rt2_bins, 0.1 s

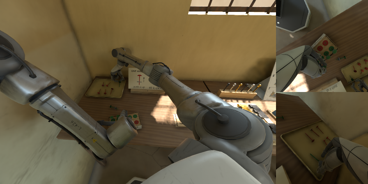R 781 -311 862, -10 -16 -98, 41 89 -19, 5, tips 17 36 122, 18 66 123, 7 47 80, -10 43 71. L 441 -177 917, 84 -51 -21, 18 -11 98, 0, tips 17 -44 133, 28 -61 137, 6 -46 131, -11 -46 60. Base. Head -34 43. Camera 125 -49 1387, 60 -41 -69, -57 -82 0

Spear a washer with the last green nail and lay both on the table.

0 128 128 123 128 128 128 244 128 128 128 128 128 128 128 128 128 128 128 128 128 128 126 128 128 128 255 128 128 128 128 128 128 128 128 128 128 128 128 128 128 128 128 128
